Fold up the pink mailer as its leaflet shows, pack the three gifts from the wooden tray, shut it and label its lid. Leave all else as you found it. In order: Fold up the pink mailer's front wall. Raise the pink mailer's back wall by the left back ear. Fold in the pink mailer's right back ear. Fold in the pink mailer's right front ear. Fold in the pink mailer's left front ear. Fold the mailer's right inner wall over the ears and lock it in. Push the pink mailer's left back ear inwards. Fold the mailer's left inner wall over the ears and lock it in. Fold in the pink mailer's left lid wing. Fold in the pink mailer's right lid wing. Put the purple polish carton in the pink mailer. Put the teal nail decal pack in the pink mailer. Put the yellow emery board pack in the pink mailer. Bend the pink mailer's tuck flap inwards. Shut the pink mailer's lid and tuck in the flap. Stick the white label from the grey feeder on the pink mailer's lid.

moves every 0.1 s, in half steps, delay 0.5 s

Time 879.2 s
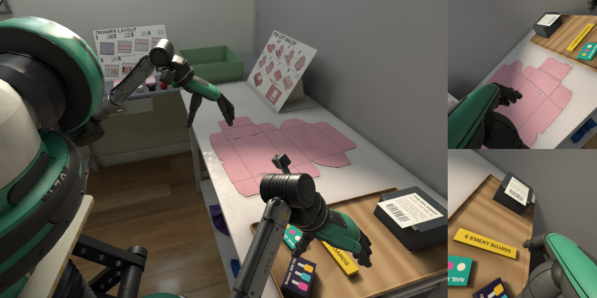C534 R545615327499600499600501507096t515488623i521606624m504606625r487607622l472604602e477586255 L485589414499600500400499493096t515512623i521394624m504394625r487393622l472396602e393589414

hold
B500502501
B500506502
B499513504
B499521506
B498528508
B498534510
B497539512
B497544514
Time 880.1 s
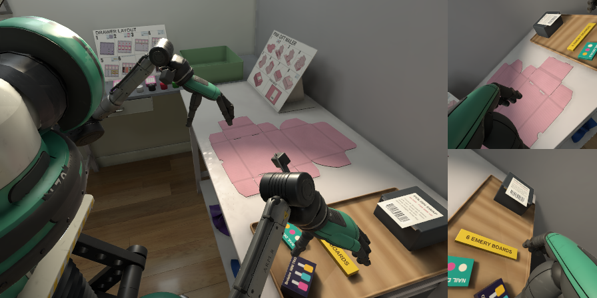C534 R544615330499600500600501508096t515488623i521606624m504606625r487607622l472604602e477586257 L485589416499600500400499493096t515512623i521394624m504394625r487393622l472396602e392589416

B497549515
B497553516
B496556517
B495558518
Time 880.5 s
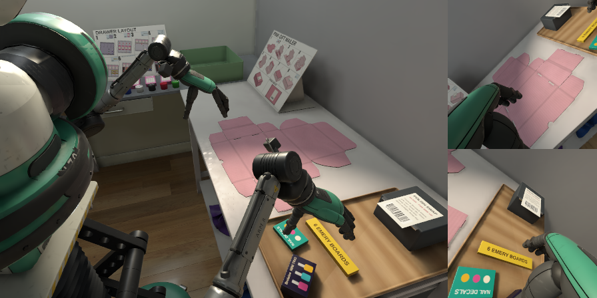C534 R542615344499600500600501510096t515488623i521606624m504606625r487607622l472604602e477586267 L481589428499600500400499490096t515512623i521394624m504394625r487393622l472396602e389589424

B495559518
B496559518
B496559518
B496558518
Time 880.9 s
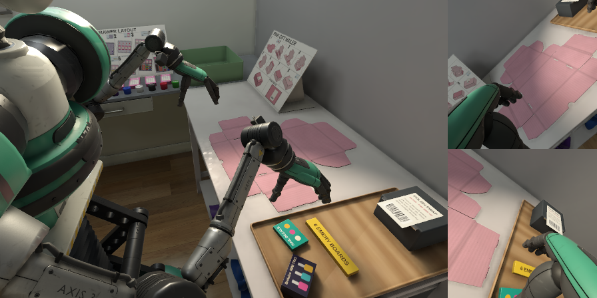C534 R538615373499600499599501515096t515488623i521606624m504606625r487607622l472604602e476586295 L472589454499600500401499486096t515512623i521394624m504394625r487393622l472396602e380589448

B496556517
B497552516
B497549515
B497544514
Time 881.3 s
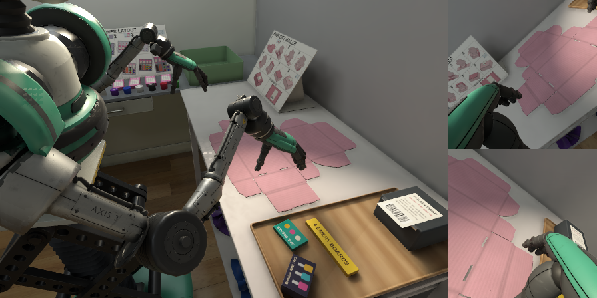C534 R532615399500600499598501519096t515488623i521606624m504606625r487607622l472604602e474586315 L462589478499600500402499481096t515512623i521394624m504394625r487393622l472396602e372589464

R501500497 B497539512
B498533510
B498528508
B499521507
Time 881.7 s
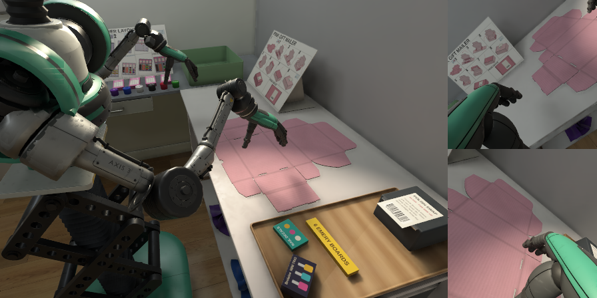C534 R524615427500600499597501524096t515488623i521606624m504606625r487607622l472604602e471586341 L451589502499600499403499477096t515512623i521394624m504394625r487393622l472396602e362589484

B499514504
hold
hold
hold
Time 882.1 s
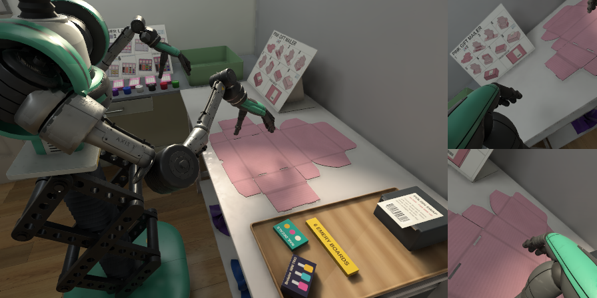C534 R518615447500600499596501527096t515488623i521606624m504606625r487607622l472604602e467586362 L442590520499600499404499473096t515512623i521394624m504394625r487393622l472396602e352589501

B500500500
Li499500500m500513500r500505501
Li496500500m500539491r500528499l501515506
Li495500500m501556468r501559478l505546502
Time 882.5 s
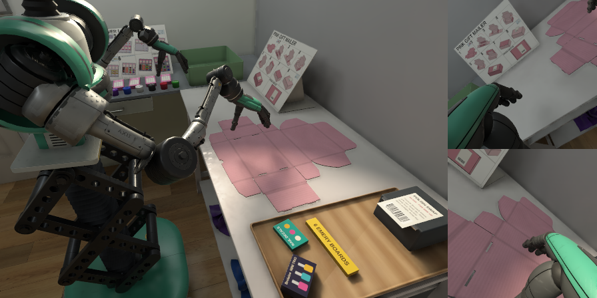C534 R516615452500600499596501528096t515488623i521606624m504606625r487607622l472604602e466586366 L440590524499600499404499473096t515512623i521394624m504394625r487393622l472396602e351589504

Li496500500m502544454r502557452l507562477
Lm502520462r503531449l505545454
Lm501505481l502516461
Ll500500480
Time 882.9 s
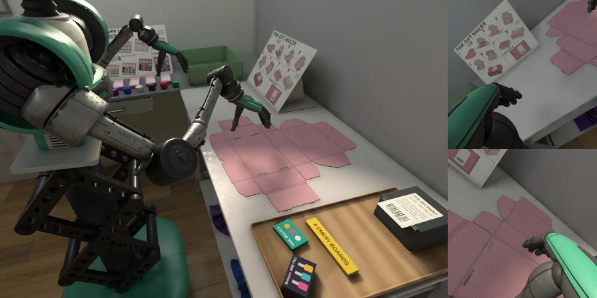C534 R517615451500600499596501528096t515488623i521606624m504606625r487607622l472604602e466586366 L441589523499600500404499473094t515512623i520394624m504412624r487404623l472400604e351589504

hold
Lm500500499r500500499
Ri498500500m500487500r500495501 Ll501500498
Ri496500500m500461491r500472499l501485506
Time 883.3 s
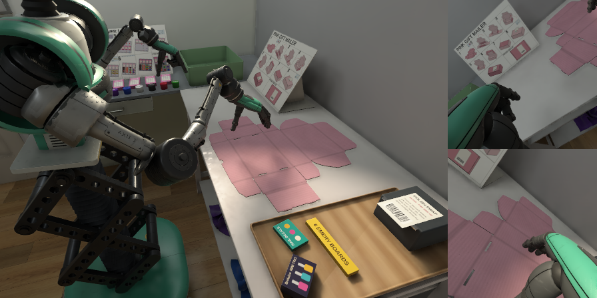C534 R517615451500600499596501528096t515488623i521606624m504606625r487607622l472604602e466586366 L441589523499600500404499473072t515512623i516395624m506456578r490460572l478463572e351589504

Ri495500500m501444468r501440477l505454502
Rm502456454r502443452l507438477
Ri498500500m502479462r506470449l506455454
Rm501495481r502494471l504484459
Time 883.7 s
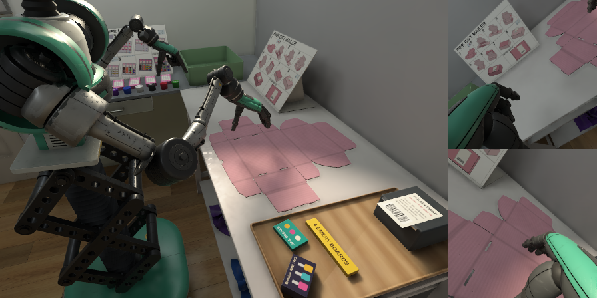C534 R517615451500600499596501528096t515488623i521606624m504603625r487605622l472604602e466586366 L441589523499600500404499473072t515512623i516395624m506457574r490460567l478461561e351589504

Rr500500490
Rm500500498r500500497l501500495
R506502490500496500500t500504501i500496501l501501498 L512506496500502500500t500496501i499509501
R524508463499488503500t500510502i500490502 L544522489499510503500t500490501i499515501
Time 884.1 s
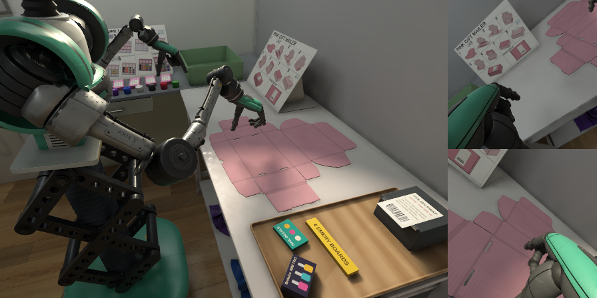C534 R517615451500600499596501528072t515488623i516604624m505545586r490541586l477544592e466586366 L441589523499600500404499473072t515512623i516395624m506457574r490460566l479461560e351589504

R541514439496480504500t500512501i500488501 L573538481501518506500t500489501i500515496
R551518427496478506500t500511499i500487495 L589544477501520506500t500489500i500513489
R551520427496476506500t500510495i500489491 L591546476501520506500t500490495i501512484
R548518426496476506500t499510489i500489484 L589544477500520504500t500488488i501510488
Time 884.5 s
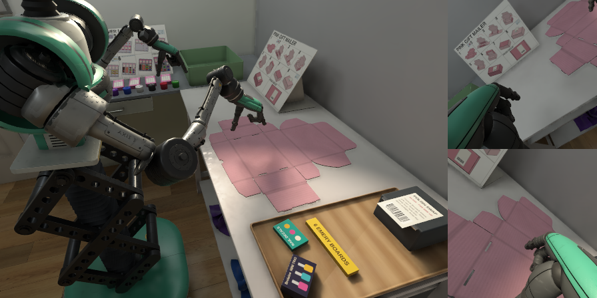C534 R517615451500600499596501528072t515488623i515605624m506543575r490540567l479538561e466586366 L441589523499600500404499473071t515512623i516395624m506457574r490460566l479461560e351589504

R548516426496476504500t501511484i501489487 L588544475500520504500t501488484i501503494
R549516428497476504500t501510487i500497492 L589544477500520504500t500490487i500502498e580496525
R550518430497476504500t500505493i500497498 L591546476500520504500t499497498i500504499r500500499e586506510
R550518430496478506500t500503498 L593546475500520504500t499502500i500501500r501500500e589514498
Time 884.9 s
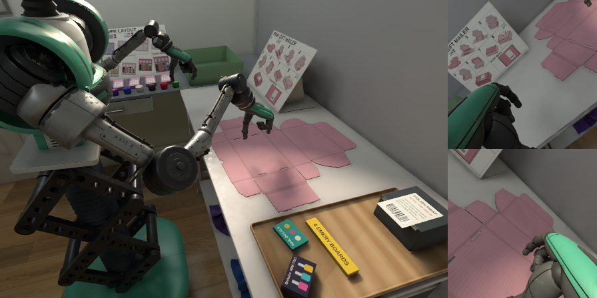C534 R526619438496600496591505542046t515504623i515586620m506544574r490540567l479539560e467585354 L457598519494600500401494485043t515496623i515419614m506457574r490460566l479461560e360585515

R549516428496478506500i501496499r500500499l500500499 L590546474502520504500t500500499e590516488
R549516428496476504500i500499500 L591544476502522504500t501495498i501504499m500500499r500500499l500500499
R550518430496476504500 L591544476500522504500t500500499i500499500m500499500r499500500l501500500
R550518430496476504500 L593544475500520504500t500500499i500499500m500500501l500500501
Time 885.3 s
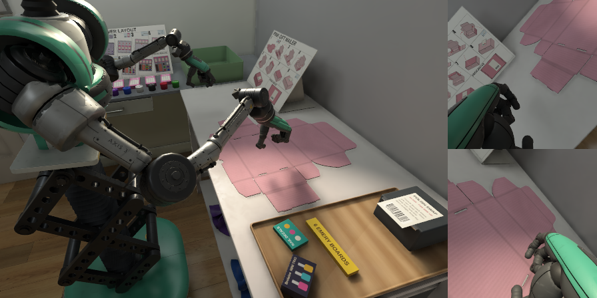C534 R534622425494600493583509555029t516516608i516577608m506544574r490540567l479539560e468583347 L472606515490599501401490498028t516483608i516424608m506457574r490460566l479461560e372583520

R550518430496476504500l500500501 L592546474500520504500t500500499m500500501l500500501
R550516430497476504500 L592546474499520503500
R551518432497476504500 L593544475501520502500
R551518432496476504500 L593544475502520504500
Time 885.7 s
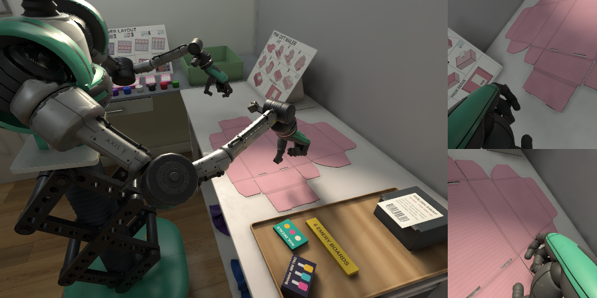C534 R544625411491599489573514567026t516518607i516574607m506544574r491540566l479539559e470579342 L490616511486599504402486512025t516482608i517427607m506456574r490460566l479461559e390586519

R543514443496480504500 L580538477502518504500
R523508466 L546522485
R507502487498496501500 L515506495
hold
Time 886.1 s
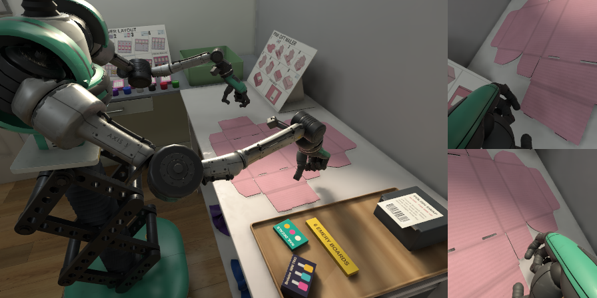C534 R554629397490598486560518578026t516518607i516575608m506544574r491540566l479539560e473575342 L508625506482598505405482525026t516482607i517425607m506456575r490460566l478461560e409586512

hold
hold
R500502500 L502500499500502500500
hold
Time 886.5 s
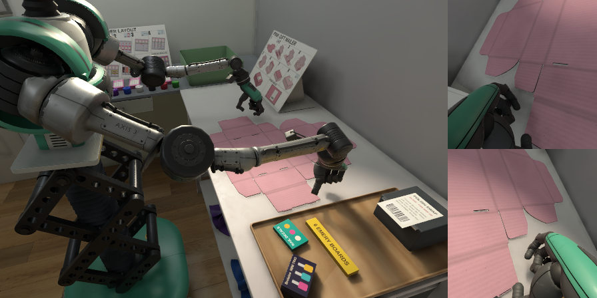C534 R561632387489598483550521584026t516518607i516575608m506544574r491540566l479539560e478568349 L521632503480598508408479534026t516482607i517425607m506456575r490460566l478461560e425581504

hold
R500500500
hold
hold
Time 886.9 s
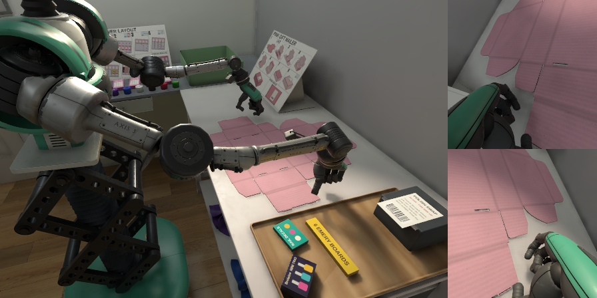C534 R561632387489598482550521584026t516518607i516575608m506544574r491540566l479539560e478568349 L520631503481598508408479534026t516482607i517425607m506456575r490460566l478461560e425581504

hold
R493512517 L500512500
R490522530502498499500 L502524499498498501500
R491526527 L502526499
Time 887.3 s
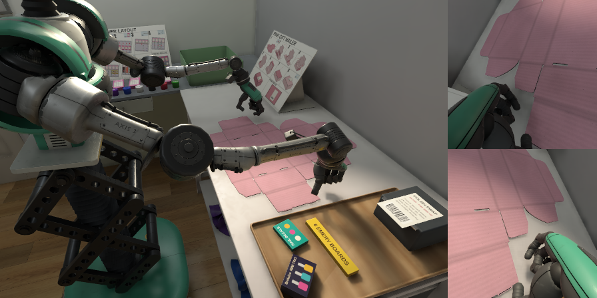C534 R561632387489598482550521584026t516518607i516575608m506544574r491540566l479539560e478568349 L521631503481598508409479535026t516482607i517425607m506456575r490460566l478461560e425581504

R496518511 L503518501
R498518501 L500516500
R500518500 L497518499
R500512500 L500514500
hold
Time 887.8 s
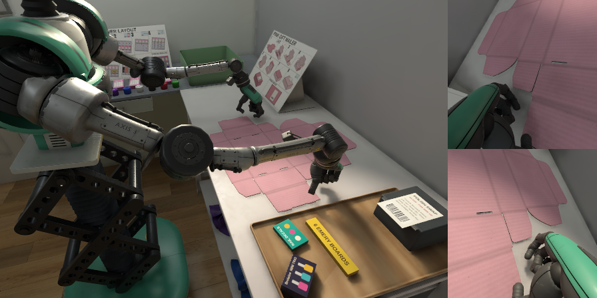C534 R560635391489598483550520584026t516518607i516575608m506544574r491540566l479539560e478570352 L521635503480598507408479534026t516482607i517425607m506456575r490460566l478461560e426582503

Ri500501500 L500500500
hold
hold
Li499499501
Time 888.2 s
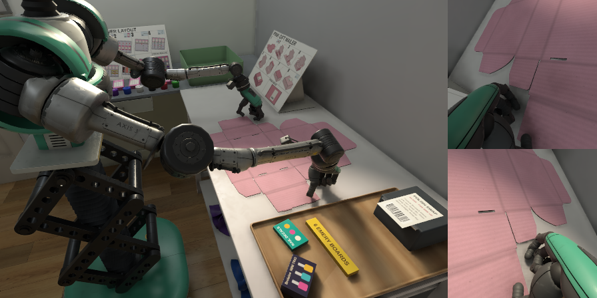C534 R560639391489598483550520584026t516518607i516574608m506544574r491540566l479539560e478570353 L521638503480598507408479534026t516482607i517425607m506456575r490460566l478461560e426582502

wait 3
Ri500501501 B496500500
B483500500
B466501499
B452501499
R484498495497500499500 B446500499
B449500499
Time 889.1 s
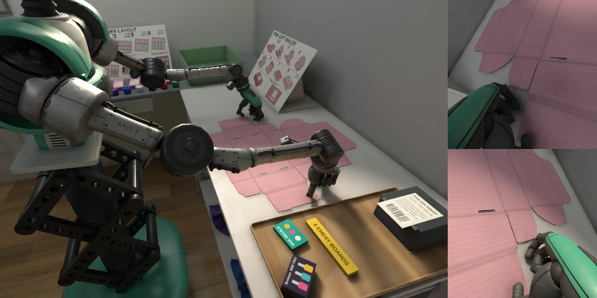C534 R560639391490598483550520584026t516518607i516575607m506544574r491540566l479539560e477570353 L521638503481598507408480534026t516482607i516425608m506456575r490460566l478461560e426582502

R502502499i500499500 B461500499
B478500499
hold
hold
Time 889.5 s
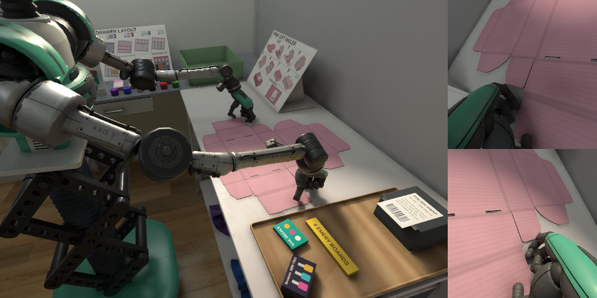C534 R547639388489598483550520584027t516518607i516576608m506544574r491540566l479539560e467570350 L508638499481598507408480534027t516482607i516424608m506456575r490460566l478461560e416582500

hold
Ri500501500
Li500498500
Li500499500
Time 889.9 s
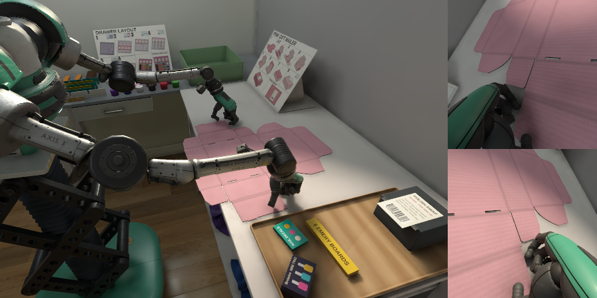C534 R532638383490598482550520584026t516518607i516575608m506544574r491540566l479539560e450570345 L493638495481598507408480535027t516482607i516424608m506456575r490460566l478461560e399582495

hold
hold
hold
R496500500 L497500499
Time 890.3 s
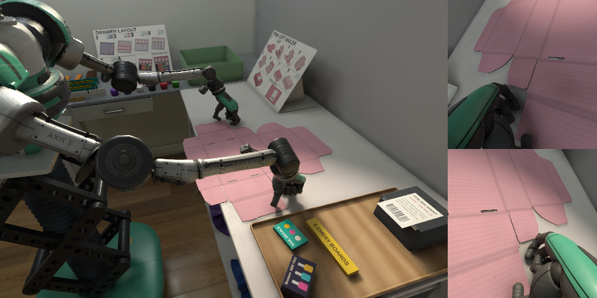C534 R533639383490598482550520584026t516518607i516575607m506544574r491540566l479539560e451570345 L495638495481598507408480535026t516482607i516425608m506456575r490460566l478461560e400582495

R479502497500502500500 L484502499500502500500
R455504496 L468504498
R441504494498504501500 L457504499500504500500
R437504496499504503500 L453504501501504502500
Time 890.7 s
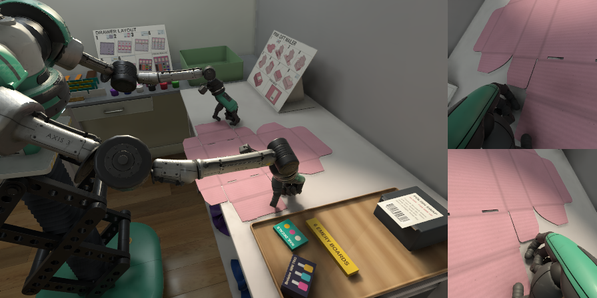C534 R533639383490598482550520584026t516518607i517575607m506544574r491540566l479539560e451570345 L495638495481598507409479535026t516482607i516425607m506456575r490460566l478461560e400582495

R437504496499506503500 L454504503501506502500
R437504496 L454504503501506502500
R436504497498504501500 L453504504501506502500
R441498499501504502500i500500501 L457498504i500501501
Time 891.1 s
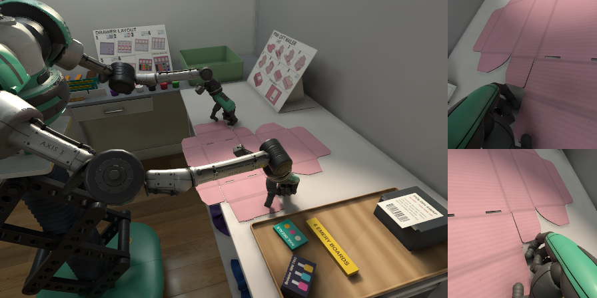C534 R528639383490598483551520584026t516518607i516575607m506544574r491540566l479539560e448574339 L491638495481598507409480536026t516482607i516424607m506456575r490460566l478461560e397584496

R464470500 L478470505
R495442503 L498444505498502501500
R509448504 L509448504
R505478502
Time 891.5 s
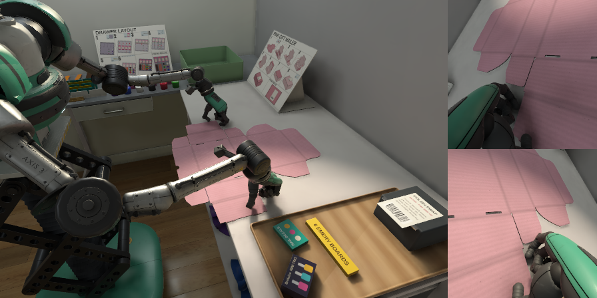C534 R514639382489598483554520581026t516518607i516575607m506544574r491540566l479539560e438580325 L481638495482598509410480539026t516482607i516424607m506456575r490460566l478461560e386588501

R500498500498500501500 L500498500501500502500
hold
hold
Rt500499501i500502501m500500501
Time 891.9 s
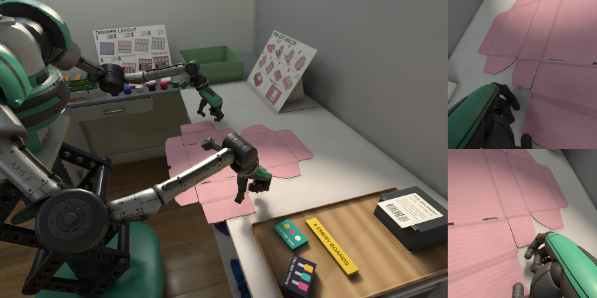C534 R510631382489598483555520581026t516518607i516575608m506544574r491540566l479539560e436579321 L479631496482598508411480541026t516482607i516425608m506456575r490460566l478461560e384587503

Rt501491509i500512504m499504512r499500506l500499501
Rt501475513i501534505m498527534r498509529l500499514
Rt500460506i503544500m498564537r496543547l497520540
Rt497458492i505538494m499577518r497578534l492562538
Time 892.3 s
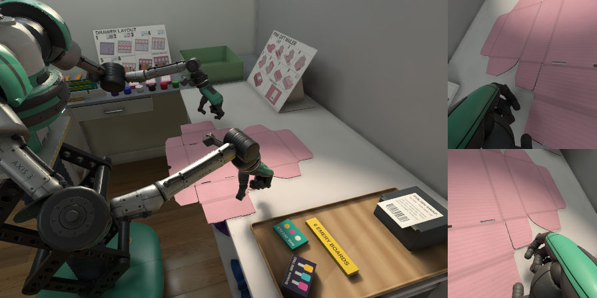C534 R510630382488598483555521581026t516518607i516575608m506544574r491540566l479539560e437579321 L479630496481598509411479541026t516482607i516425608m506456575r490460566l478461560e385586504

Rt496472488m500554500r499578506l490583506
Rt499487491i502508496m500523494r501547490l491562483
Rm500510495r501518491l500523485
Rt501498497l501507492
Rr500502499 L500498500e499492507
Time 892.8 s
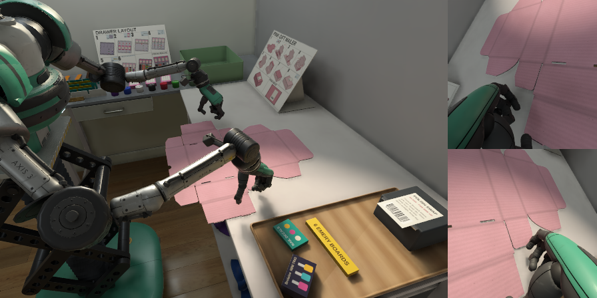C534 R511630382488598483555521581083t517493620i517609614m504572611r488551599l479540580e437579321 L479630496481598509411479541026t516482607i516425608m506456575r490460566l478461560e385586503

Le499482521
L500498500e497472530
Le498468532
R497498504500498500500 L497498495499498498500t501497500i501503500e494468532
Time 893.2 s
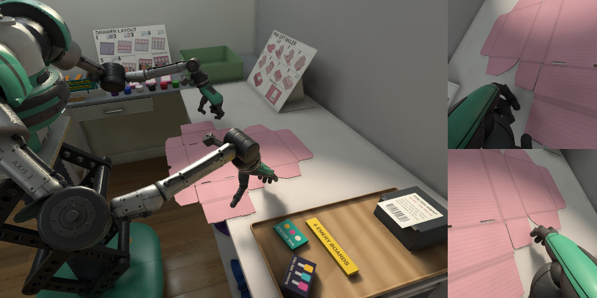C534 R511630382488598483555521581096t515465608i521630607m504627610r487629605l468622588e437579321 L479630496481598509411479541026t516482607i516425608m506456575r490460566l478461560e385586503

R486500525504486500500 L484498472497488490500t501495500i501506500e467488528
R474502551508474498500 L468496445495478480500
R465500565508466498500 L457492428494474474500i500504500
R462500566508464498500 L456490426495472473500
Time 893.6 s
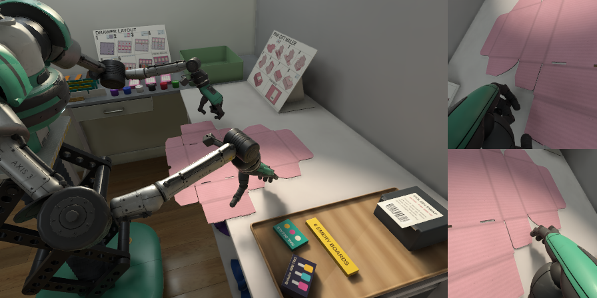C534 R510631382488598483555521581096t515464606i521630607m504631608r487631604l469625584e437579321 L479630496481598509411479541026t516482607i516425608m506456575r490460566l478461560e385583507

R463500564509464500500 L456492426495472473500t500498500
R465502563511464499500 L457494423494472474500t500501499i500502499
R464500561510464497500 L456494426494472474500t500498499i501504498m500500498r500500499l501500499
R463500559510464497500 L456494426494472474500t500499500i500501500m500500499r501500500
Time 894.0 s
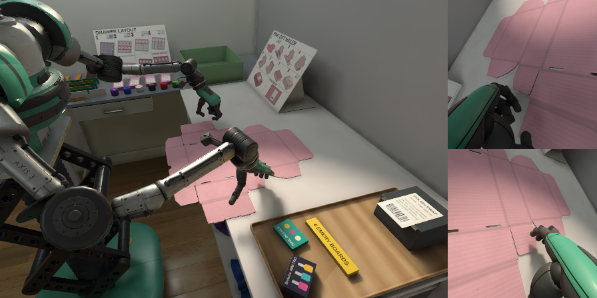C534 R508631387490598484548519586096t515464606i521630607m504631608r487631604l469625584e437579322 L477630491487599507407485534019t517478607i517430608m506456575r490460566l478461560e379580512

R461500556508464498500 L454494427494472474500t500497500i500502500r500500499
R462502553509466500500 L452498428495474473500t500499500i499498500m500500501r500500501
R462502553509466500500 L444504434498482470500i500498500
R462502553511466499500 L437512438503490465500
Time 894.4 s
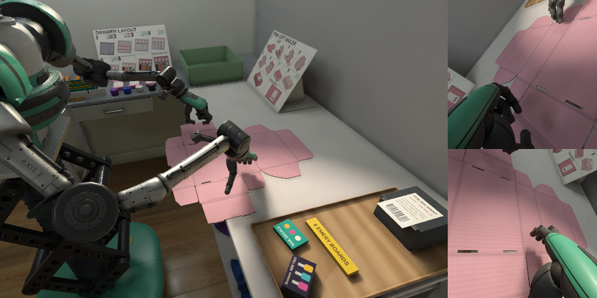C534 R500631402495599489522512597096t515464606i521630607m504631608r487631604l469625584e438582328 L468628474507600502401507513017t517476606i517433608m506456575r490460566l478461560e361587511

R461500551510464497500 L432516440503494462500
R463504550508466498500 L433518442504496460500e395502434
R472520550506478499500 L438526448504498460500e402496431
R481540550 L449536456505498462500e416494428
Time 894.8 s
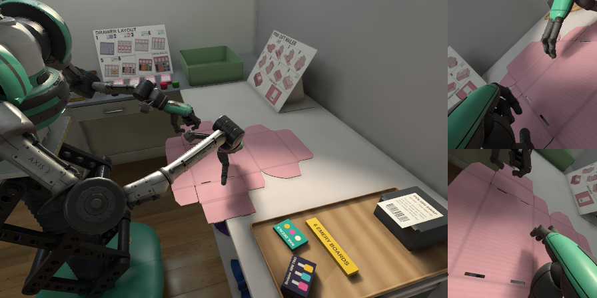C534 R492631413498600494498506600096t515464606i521630607m504631608r487631604l469625584e439584334 L459627459526597501404526494014t517474606i517433607m506456574r490460566l479461559e348595501

R489546535 L464554469505498466500e447498439
R497536515 L486562480505500470500e487506466
R500530500 L529548499503502480500e528520484
R501530497 L565522514
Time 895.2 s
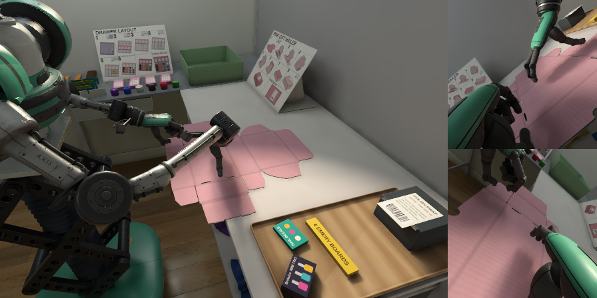C534 R486632422500600500476500597096t515464606i521630607m504631608r487631604l469625584e439585339 L448629449547588504412547491015t517474606i517432607m506456574r490460567l479461559e332596492

R501528497497500504500m500499501 L561482518
R500526496496500509500 L530458510
R500524496497500513500t499502502m499498503 L513442504
R500524496497500513500m499497504 L521440505t500499500
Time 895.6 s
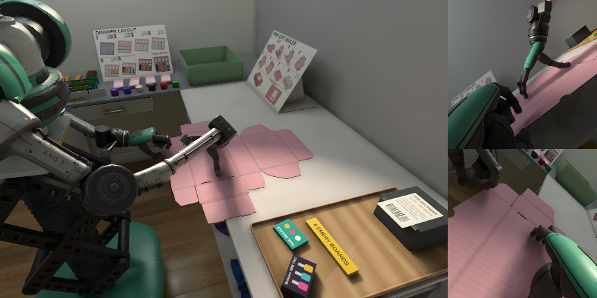C534 R483639430499600501473499596096t515464606i521630607m504631608r487631604l469625584e438587345 L441637442566574507426567492015t517474606i517432607m506456574r490460567l479461559e321596480

R500524496497500513500t499502503i500499501 L533444508
R500524496497500513500i500499500m499496504 L544452511498500501500t500497498
R497526495496498513500t498503503m499495504 L555464515497500508500
R497526495496498513500t498503503m500495505 L562476516497500517500t501495497
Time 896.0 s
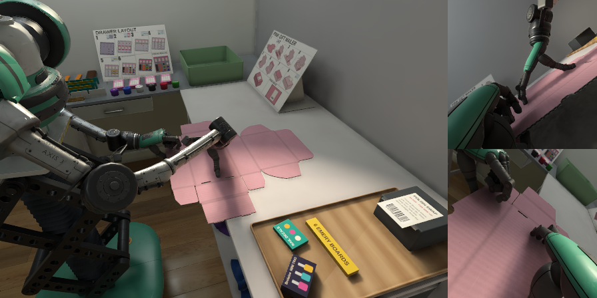C534 R483640430497600501473499596096t516462605i521630607m505633605r487631604l469625584e439586347 L450635444569572507429570493016t517475607i517432607m506456574r490460567l479461559e327599478

R497526495497498513500m502494505 L566492516499500525500
R497526495496500513500t497503504m503493506 L566508516499500530500
R495526494496498513500 L564524517497500530500t500495497
R495526494496498513500m503492506 L557532516497500529500t500495498
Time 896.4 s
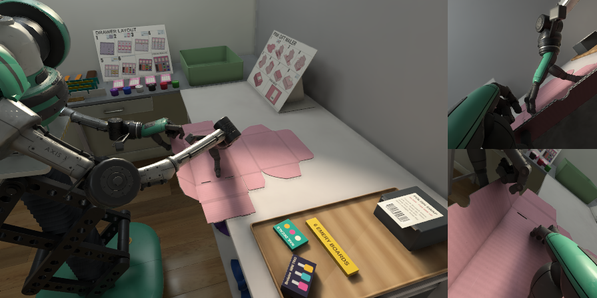C534 R483640430492600500473498596096t516463605i521629607m504633606r487631604l469625584e440585349 L455626445569572507429570493017t517477608i517432607m506456574r490460567l479461559e329600479

Rt497504504 L539526511498500519500
Rm504491506 Lt500496500
Rt496504503 Lt500497501
Rm504490506 L504506504
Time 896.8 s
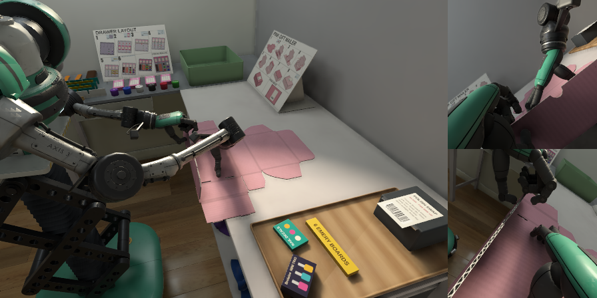C534 R483639430485599499474497596096t516463605i521629607m502633606r487631604l469625584e441584352 L467624448558581506419559492016t517475606i517432607m506456574r490460567l479461559e344603484

Lt500499501
R495528494498498501500t497504504m503489506 L495500503500502509500t500499502
R495528494498498496500 L474486497498506523500
R496528493498498492500t496505504m502489506 L454472494499512534500t500500502e518478549
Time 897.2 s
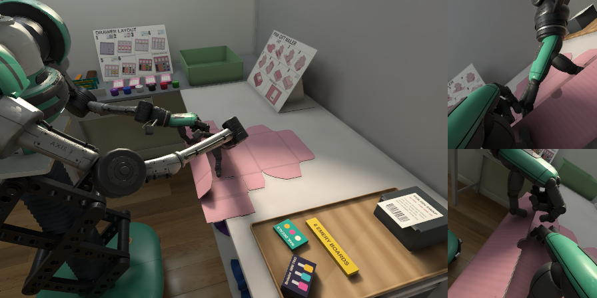C534 R483639430481598498474497597096t516463606i521629607m502633607r487631604l469625584e442583353 L473628450548588505413548491013t517472604i517432607m506456574r490460567l479461559e354603486

R496528493500498491500m501489507 L445466492505516536500t499502502e519476551
R496528493500498491500m499489507 L439466495512518532500e515476546
R496528493499498489500m499489507 L436466499516522528500t499502500
R494514492500500487500m498489506e491508469 L448474522516526519500
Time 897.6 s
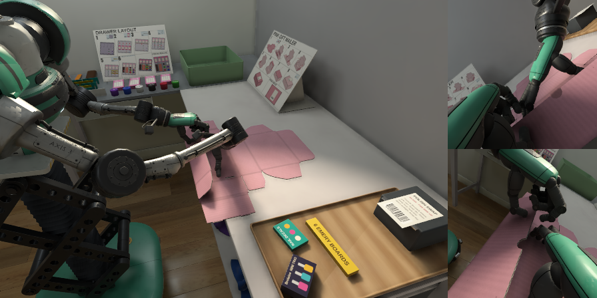C534 R483639430482598498474497597096t515463605i521629607m505632607r487631604l469625584e442583353 L473628450546588504412547491012t518471605i517432607m506456574r490460567l479461559e354603487

R484488490502500481500e488506450 L470484560508532507500
R478476487503500476500m498489506 L487492590501536497500
R472480489507502470500t500503503 L492492600498538492500
R466492490510504466500t503498499m499505497 L493492598497538490500
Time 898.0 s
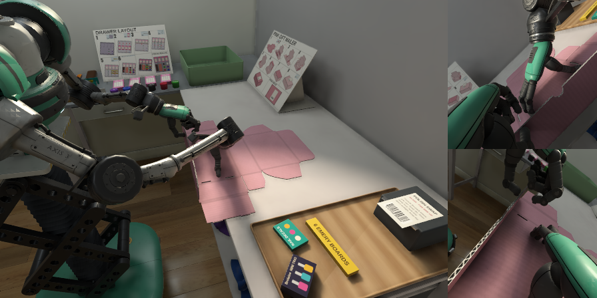C534 R483639430489599500473497596096t515463605i521629607m507631608r487631604l469625584e440585350 L462621448527596504404527501013t517472607i517432607m506456574r490460567l479461559e357599496

R463498489509504464500t503496497m500509495 L498494593495538489500
R465500489509502464500m500508495 L522500579492534488500
R468502489509502464500t501498498 L558512558488528486500
R474506493508502471500m500502499 L585522540487524484500
